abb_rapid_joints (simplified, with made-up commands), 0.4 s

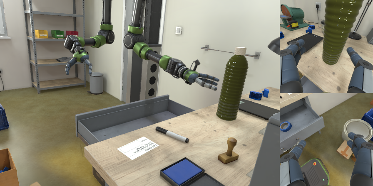R joints -22 -6 98 60 -85 33, 428 89 262, 41 65 -64, 84 -54 0, 111, tips 0 -65 146, 12 64 146, -12 64 146. L joints 96 -18 97 93 -17 1, 9 697 294, -48 85 -21, 87 49 0, 112, tips 0 65 146, 12 -64 147, -12 -64 147. Torso joints 816. Camera 889 1208 550, -60 -73 -32, -78 62 6
T_ROB_R: MoveAbsJ [-21.9,-6.2,97.8,60.2,-85.0,33.1], v10, fine, tool0;
T_ROB_R: g_MoveTo 111.2;
T_ROB_R: Set_thumb [0.0,-64.7,145.7];
T_ROB_R: Set_index [11.5,63.7,146.4];
T_ROB_R: Set_middle [-11.5,63.7,146.4];
T_ROB_L: MoveAbsJ [96.1,-17.6,96.9,93.4,-17.3,1.3], v10, fine, tool0;
T_ROB_L: g_MoveTo 112.0;
T_ROB_L: Set_thumb [0.0,64.8,145.6];
T_ROB_L: Set_index [11.5,-64.3,146.7];
T_ROB_L: Set_middle [-11.5,-64.3,146.7];
Set_torso [815.9];

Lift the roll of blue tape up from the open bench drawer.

T_ROB_R: MoveAbsJ [-21.8,-6.3,98.0,60.2,-85.1,33.2], v10, fine, tool0;
T_ROB_R: g_MoveTo 111.4;
T_ROB_R: Set_thumb [0.0,-64.9,145.6];
T_ROB_L: MoveAbsJ [96.7,-17.5,96.8,92.2,-20.4,1.9], v20, fine, tool0;
T_ROB_L: g_MoveTo 112.1;
T_ROB_L: Set_thumb [0.0,65.1,145.5];
T_ROB_L: Set_index [11.5,-64.5,147.1];
T_ROB_L: Set_middle [-11.5,-64.5,147.1];
